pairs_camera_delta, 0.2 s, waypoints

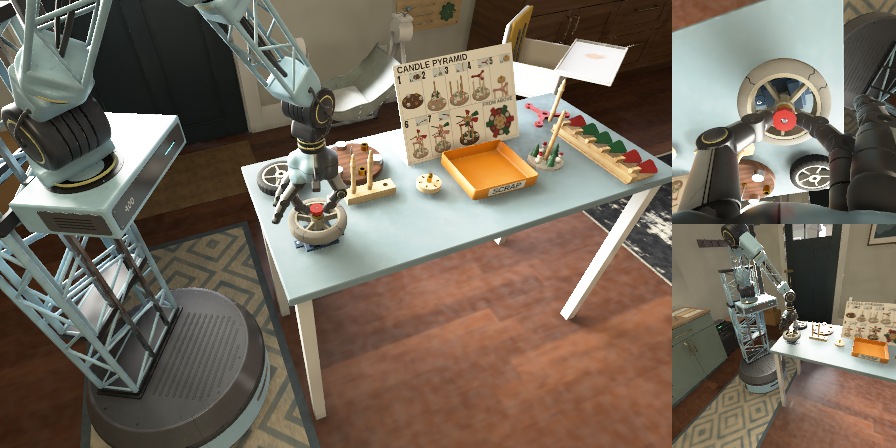R -47 -42 1027, 3 71 70, -100 6 -2, 27, tips 0 -26 175, 30 99 175, 0 24 178, -30 99 175. Base. Camera 803, -3 -71 -70

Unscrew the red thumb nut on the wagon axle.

position x=+0 y=-1 z=-1 rotation rx=-0.2 ry=+2.7 rz=+2.0 grip=-1 thumb thumb_x=+0 thumb_y=-1 thumb_z=+0 index index_x=+0 index_y=+0 index_z=+0 middle middle_x=+0 middle_y=+1 middle_z=+0 ring ring_x=+0 ring_y=+0 ring_z=+0 | base forward=+0 left=+0 turn_left=+0.0
